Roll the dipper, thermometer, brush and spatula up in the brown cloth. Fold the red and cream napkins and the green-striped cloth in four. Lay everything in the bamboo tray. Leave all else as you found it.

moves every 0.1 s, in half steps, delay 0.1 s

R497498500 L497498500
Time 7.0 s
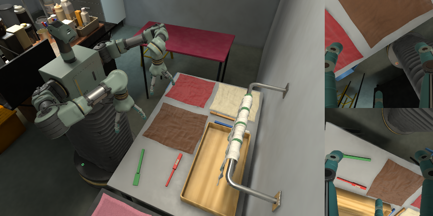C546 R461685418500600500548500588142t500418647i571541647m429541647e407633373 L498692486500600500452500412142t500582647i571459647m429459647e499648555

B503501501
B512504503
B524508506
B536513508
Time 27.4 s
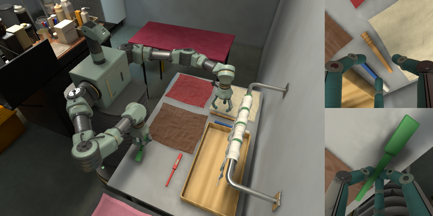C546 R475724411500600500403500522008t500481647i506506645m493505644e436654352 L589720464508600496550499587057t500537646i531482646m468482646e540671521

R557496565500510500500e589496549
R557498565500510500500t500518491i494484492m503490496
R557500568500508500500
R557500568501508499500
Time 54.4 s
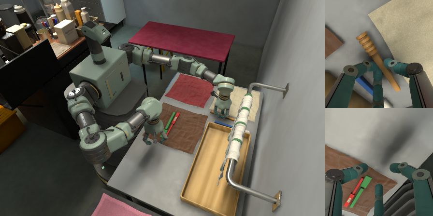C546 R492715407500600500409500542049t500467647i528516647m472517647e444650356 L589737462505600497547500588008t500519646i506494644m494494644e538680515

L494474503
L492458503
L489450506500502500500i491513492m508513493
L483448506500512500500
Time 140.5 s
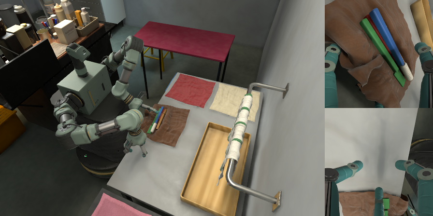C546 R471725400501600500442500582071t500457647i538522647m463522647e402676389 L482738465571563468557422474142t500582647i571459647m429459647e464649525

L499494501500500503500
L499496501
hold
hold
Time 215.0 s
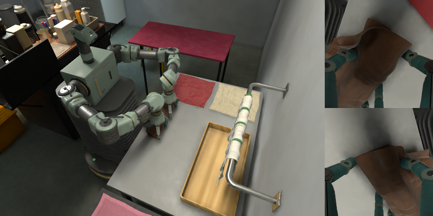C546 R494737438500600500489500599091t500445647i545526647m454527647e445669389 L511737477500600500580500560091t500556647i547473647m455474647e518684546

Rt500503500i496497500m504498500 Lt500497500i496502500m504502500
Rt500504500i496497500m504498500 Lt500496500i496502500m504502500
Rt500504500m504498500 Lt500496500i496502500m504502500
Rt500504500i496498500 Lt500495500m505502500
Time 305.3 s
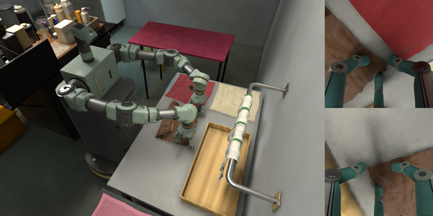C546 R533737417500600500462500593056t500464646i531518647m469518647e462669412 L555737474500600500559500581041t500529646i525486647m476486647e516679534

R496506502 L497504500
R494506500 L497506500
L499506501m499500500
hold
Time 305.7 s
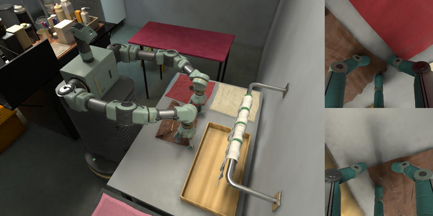C546 R533737417500600500462500593056t500464646i531518646m469518647e462669412 L555737474500600500559500581041t500529646i525486646m476486647e516680534

Rm500501500
Ri501501501 Li500499501
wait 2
Rt500505500i497498500m504498500 Lt500495500i496502500m504502500
L499504501
Ri496498500m504498500 Lt500495500
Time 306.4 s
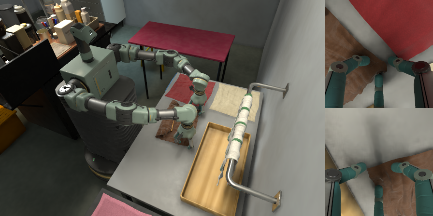C546 R533737417500600501462500593055t500465646i530518646m469518646e462669413 L555737474500600500559500581040t500528646i524486646m476486647e516680533

R497504500t500505500i497498500m504498500 Lt500495500i497502500m504503500
Rt500505500i497498500m504498500 Lt500495500i497502500m504503500
Ri497498500 Lt500495500m504502500
Rt500505500m503498500 Lt500495500i497502500m504502500
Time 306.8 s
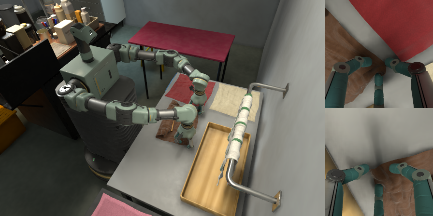C546 R533737417500600500462500593044t500471646i527515646m473515646e462669413 L555737474500600500559500581029t500521646i520489646m480489647e516680533

Rt500505500i497498501m503498501 L497502503t500495500i497502501m504502500
Ri497498501m503498501 Lt500495500i497502501m504502500
Rt500505500m504498500 Lt500495500i497502500m504502500
R497506500t500505500i496498500m504498500 L499504501t500495500i496502500m504502500
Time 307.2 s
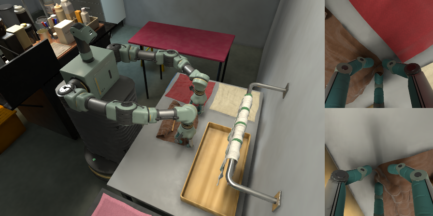C546 R533737417500600500462500593036t500477646i524514646m476513647e462669413 L555737474500600500559500581019t500515646i517490646m484491647e516680534

Ri496498500m505498500 Lt500495500i496502500m504503500
Rt500505500i496498500m504498500 Lt500495500m504503500
Rt500505500i497498500m504498500 Lt500495500i497502500m504503500
R496504499i497498500m504498500 Lt500495500i497503500m504502500
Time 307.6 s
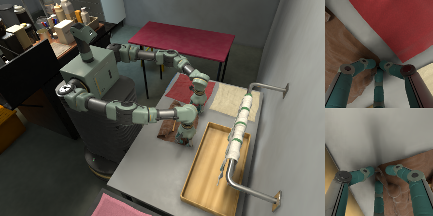C546 R533737417500600500462500593026t500482646i519512646m480512646e463669413 L555737474500600500559500581009t500510646i513492646m489493647e516680534

Rt500505500i497498500m504498500 Lt500495500i497503500m504502500
Rt500504500i497498500m504497500 Lt500495500i497503500m504502500
Rt500504500i497498500 Lt500495500i497503500m505503500
R496506499t500505500i497498500m504497500 Li496503500
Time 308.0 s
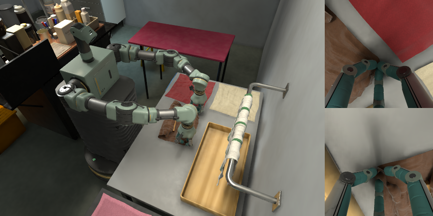C546 R533737417500600500462500593018t500488646i516510646m484510646e462669413 L555737474500600500559500581002t500505647i510493646m492495647e516680534

Ri497498500 L496504502t500496499i496503500m506504499
Rt500505500i497498500m503498500 Li495503500m507505499
Rt500505500i497498500m504498500 L497504503i494504499
R496504502t500505500i497498500m504498500 Li493504499m507504498
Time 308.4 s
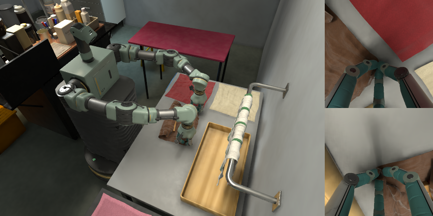C546 R533737417500600500462500593009t500492646i513508646m487508646e462669413 L555737474501600499559500581000t500504648i508495648m493496649e516680534

Rt500505500i496497500m504497500 Lt500495498i492505498
R496506502t500505500m504497500 L499506501t500492496i492504495m510505494
Ri495497500m505496500 Lt500488494i488507492m514508491
Rt500502499i499499499m506496499 L499504501m515508492
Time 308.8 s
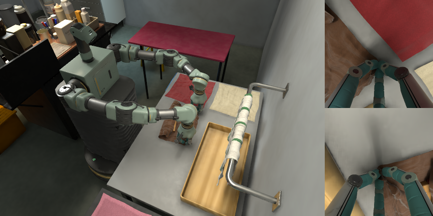C546 R533737417501600500462500593005t500496648i512508647m489507647e462669413 L555737474500600499559500581000t500506649i507496649m492496650e516680534

R496506502t500507497i494496497m506495497 Li488507493
Rt500510495i490494494m510493494 L497504503t500490495
hold
R494504500t500510495
L497504503
hold
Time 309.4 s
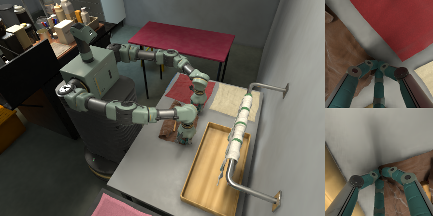C546 R533737417500600500462500593004t500496648i512508647m490507648e462669413 L555737474500600499559500581000t500504648i507496648m493496650e516680534

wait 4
Rt500512493i487491493m513491492 Lt500487493i485508491m518510489
Rt500514493i485490492m515490491 Lt500486492i483509490m519511488
R496504502t500514492i485490491 Li483509489
hold
Lt500486492
hold
hold
R496502502 L497500503
R496498502 L497498503
R496494502 L497492503
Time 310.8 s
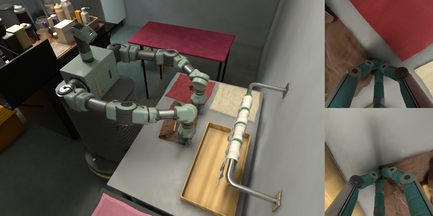C546 R533737417500600500462500593003t500497648i511507647m490507648e462669413 L555737474500600500559500581000t500504648i507496648m493496650e516680534

R496488502 L494488503
R496480502 L494480503
R494474500 L492474503
R493472502 L492470503
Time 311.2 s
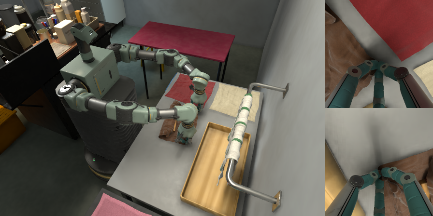C546 R533736417500600500462500593003t500497648i511507647m490507648e462668413 L555735474500600500559500581000t500504648i507496648m493496650e516679534

R493472502 L492472503
R493474502 L492474503
R493472502 L490474504
R490472502 L489472503
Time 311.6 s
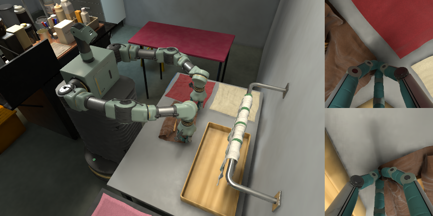C546 R533731417500600500462500593003t500497648i511507647m490507648e462665412 L554731475500600500559500581000t500504648i507496648m493496650e517676535

R490472502 L487472505
R489476503 L489476503
R490480502 L489480503
R492484503 L490484502
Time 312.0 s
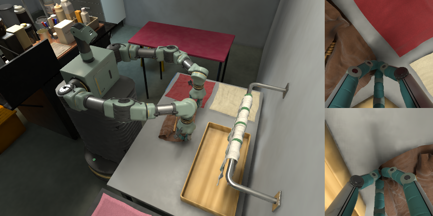C546 R532728417500600500462500593003t500497648i511507647m490507648e461663412 L553727475500600500559500581000t500504648i507496648m493496650e517674536

R493486502 L492486503
R493490502
hold
hold
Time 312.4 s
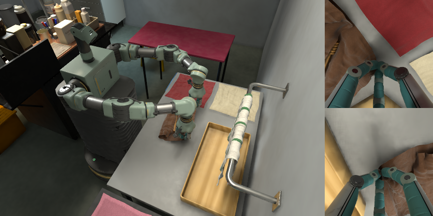C546 R531726417500600500462500593003t500497648i511507647m490507648e460661411 L552726475500600500559500581000t500504648i507496648m493496650e517673537

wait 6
R493496502499500499500 L493494502
R490492504497500497500 L492490503500500497500
R485486505497500494500 L486482506497500494500
R480482506496500493500 L483476509496500493500
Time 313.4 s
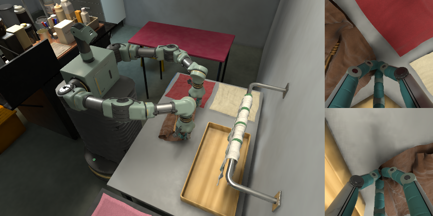C546 R531726417500600500462500593003t500497648i511507647m490507648e460661410 L552725476500600500559500581000t500504648i507496648m493496650e517672537

R475480506497500492500 L478472512496500490500
R472478509496500490500 L473470513494500489500
R469478509495500487500 L471472513495500487500
R466478512494500486500 L466474515494500486500
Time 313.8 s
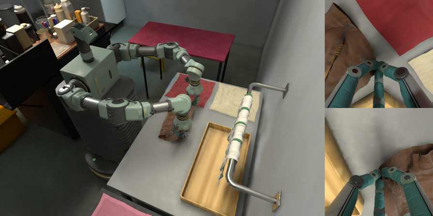C546 R528723418505600498462504593003t500497648i511507647m490507648e456657405 L549722477505600498559499581000t500504648i507496648m493496650e518671543

R465480514494500486500 L464476515494500486500
R465484514494500486500 L461476518493500487500
R464484515493500485500 L461480518493500487500
R464488515493500485500 L459482519494500486500
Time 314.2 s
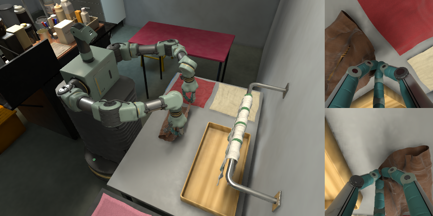C546 R523720420512599494463510592003t500497648i511507647m490507648e450653399 L544718479513599494558497581000t500504648i507496648m493496650e518671550

R462490517493500485500 L459488519493500485500
R462492514493500485500 L458490518493500485500
R462496514494500483500 L459494519493500485500
R462498514494500483500 L458498518493500485500
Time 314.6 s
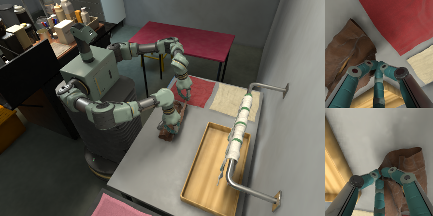C546 R518719422521597490464517592003t500497648i511507647m490507648e444651394 L538716482521597490558496581000t500504648i507496648m493496650e518671557

R464500515494500483500 L458502518494500483500
R464502515493500485500 L458504518493500485500
R466504515493500485500 L462504517493500485500
R471504513493500487500 L466504515493500487500
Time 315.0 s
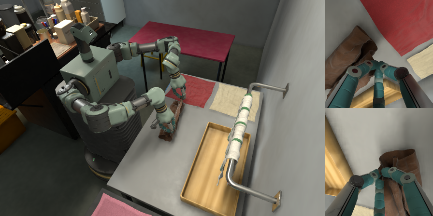C546 R512719424530594486466524591003t500497648i511507647m490508648e440650390 L532716485530595486558494581000t500504648i507496648m493496650e518673562

R476504511496500490500 L473504511494500489500
R482502508497500492500 L480502509497500492500
L487502505
hold
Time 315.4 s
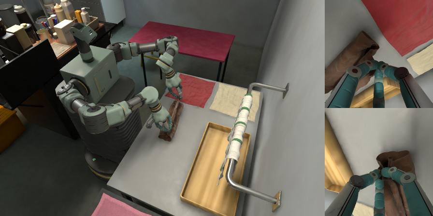C546 R509720426536592483468529590003t500497648i511507647m490508648e438650388 L528717487536592483557493582000t500504648i507496648m493496650e518674565

hold
hold
R493498502499500499500 L494498503499500499500
R490500504 L492500503498500496500
R486500506497500494500 L486502506497500494500
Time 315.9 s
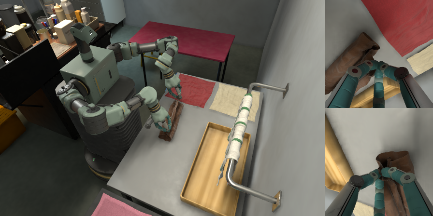C546 R508720426537591483468530590003t500497648i511507647m490508648e437650388 L527717487537591483557492582000t500504648i507496648m493496650e518674565

R483502506496500493500 L482504508497500492500
R479504508496500490500 L479506510496500490500
R476506511494500489500e497498497 L475510512496500490500
R473508511494500489500e499498499 L475512512495500487500
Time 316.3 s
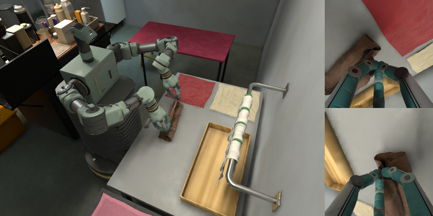C546 R506721427540590481469532589003t500497648i511507647m490508648e437650388 L525718488540590481557491582000t500504648i507496648m493496650e517675566

R472508512494500489500e500498500 L475512512495500487500
R473510511494500489500 L475512512495500487500i483510489e499500504
R475512512495500487500 L475514512494500489500m519512487e499496510
R476512511495500487500 L473516511494500489500
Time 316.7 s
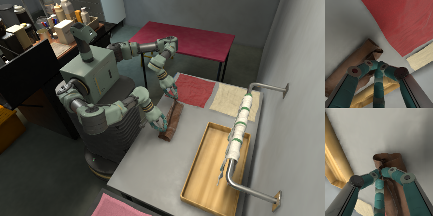C546 R502722429546586479471537588003t500497648i511507647m490508648e436649387 L522720489546586479556490582000t500504648i507496649m493496650e517676568

R476514511494500489500 L475516512494500489500
R475514509496500490500 L475516509496500490500
R476516511496500490500 L478518509496500490500e501502501
R478514509497500492500 L479516508497500492500e500484494
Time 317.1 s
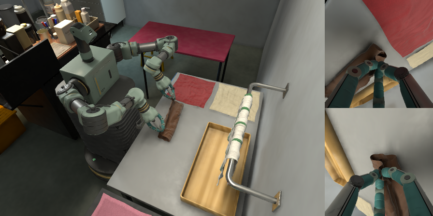C546 R499724430551582476474542587003t500497648i511507647m490508648e437650387 L518723491551582476556489582000t500504648i507496649m493496650e517676568

R482514508497500492500 L482514508497500492500e500470494
R486510506497500494500 L486510506497500494500e497462492
R489506503497500494500 L487508505498500496500e500470494
R493504502 Le498480493
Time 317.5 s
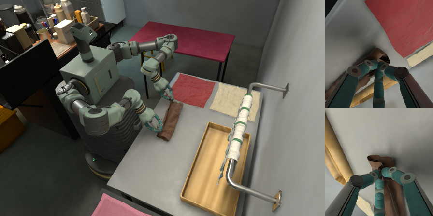C546 R496727431555580475476544586003t500497648i511507647m490508648e438652388 L515726492555579475555488583000t500504648i507496649m493496650e517672567

hold
hold
hold
L499498501
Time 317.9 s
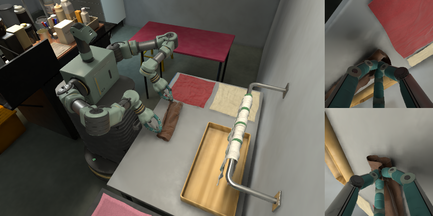C546 R496728432556579474476545586003t500497648i511507647m490508648e438652388 L515727492556579475555488583000t500504648i507496649m493496650e517669566

hold
hold
hold
hold
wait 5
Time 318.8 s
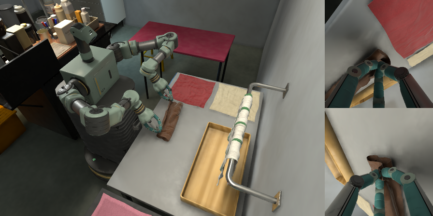C546 R496728432556579474476545586003t500497648i511507647m490508648e438652388 L515727492556579475555488583000t500504648i507496649m493496650e517669567

hold
hold
hold
hold
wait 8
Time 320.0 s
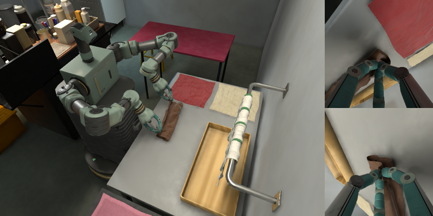C546 R496728432556579474476545586003t500497648i511507647m490508648e438652388 L515727492556579475555488583000t500504648i507496649m493496650e517669567

hold
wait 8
R496498502 L496498502
R492498503501500501500 L494500503
R489500506500500503500 L490504504500500503500
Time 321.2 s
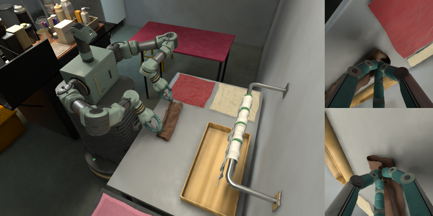C546 R496728432556579474476545586003t500497648i511507647m490508648e438652388 L515727492556579475555488583000t500504648i507496649m493496650e517669567

R486502506502500504500 L486506506
R483506506502500504500 L485510507502500504500
R482508508503500506500 L485514507503500506500
R483510506504500507500 L487516507504500507500
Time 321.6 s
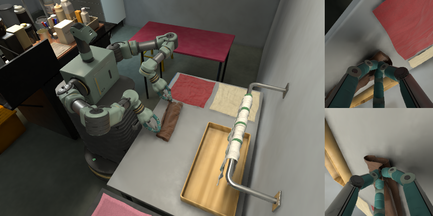C546 R494729433555580475475544586003t500497648i511507647m490508648e438652388 L513728493555580475555489583000t500504648i507496649m493496650e517670567

R487512505503500508500 L492518506504500507500
R492514503504500510500 L496518504504500510500
R493516502504500510500 L499518501504500510500
R494516500504500510500 L500518500504500510500
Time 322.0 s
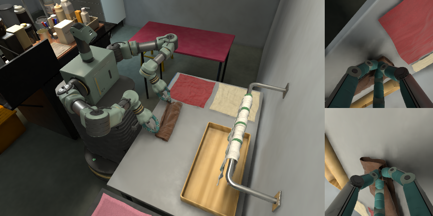C546 R492731433551583477473541587003t500497648i511507647m490508648e439654387 L512732494551583477556489582000t500504648i507496649m493496650e517672567

R494514500504500510500e500508497 L500516500504500510500
R496512499 L500512500
R497508500503500506500 L499508501503500506500
L499504501
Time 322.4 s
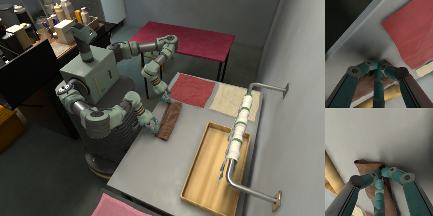C546 R491734433547586479471537588003t500497648i511507647m490508648e438655387 L512735494547586479556490582000t500504648i507495649m493495650e517674567

hold
R497500500
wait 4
R496496499t500512493i486491492m514490491 L497496503t500487493i484510490m518511488
R492496500t500503496i493495495m507494494 L493494504t500497496i493505494m509506493
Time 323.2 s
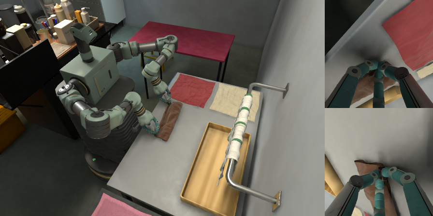C546 R491734433546586479471536588003t500497648i511507647m490508648e438656387 L512735494546586479556490582000t500504648i507495649m493495650e517675568

R490494502t500488498i503501498m496500497 L492494506t500512499i505497497m495498496
R487494502t500481499i509504499m490504499 L490492507t500517499i512493498m488493497
R490492502t500480499i510506500m489506500 L490492507t500517499i513493499m487492498
R490492502t500488500 L490492507t500511500i510494501
